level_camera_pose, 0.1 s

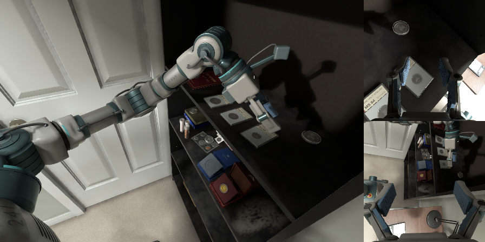R 36 54 10, 0 63 78, 84 -42 34, 96. L 214 263 295, 68 64 -36, -36 -14 -92, 52. Base. Camera 1437, 0 67 74, 100 0 0
R509513253500563578584458534096 L553566324568564464464486408052 B500500500

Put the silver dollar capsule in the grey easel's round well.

L567569324570565472470492405052
